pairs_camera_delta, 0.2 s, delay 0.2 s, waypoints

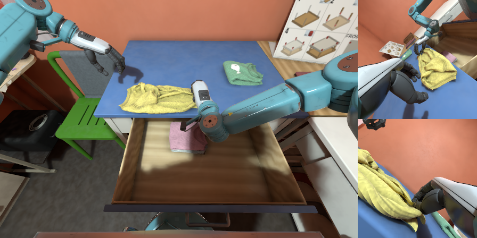R 64 -109 537, -7 -16 98, -7 -98 -17, 0, tips 12 47 121, 21 53 124, 4 58 125. L -248 -179 484, 14 56 82, -99 13 8, 42, tips 15 -18 124, 22 -76 125, 4 -76 126. Base. Head 0 55. Camera 1180, 0 -57 -82

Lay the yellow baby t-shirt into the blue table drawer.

R: position x=+4 y=+0 z=-2 rotation rx=-0.1 ry=+0.0 rz=+0.0 grip=+1 thumb thumb_x=+4 thumb_y=-1 thumb_z=-1 index index_x=-1 index_y=+0 index_z=-1 middle middle_x=+0 middle_y=-1 middle_z=-1 | L: position x=+0 y=+0 z=+0 grip=+1 thumb thumb_x=+0 thumb_y=+0 thumb_z=+0 index index_x=+0 index_y=+0 index_z=+0 middle middle_x=+0 middle_y=+0 middle_z=+0 | base forward=+0 left=+0 turn_left=+0.0 | head pan=-0.8 tilt=-0.1
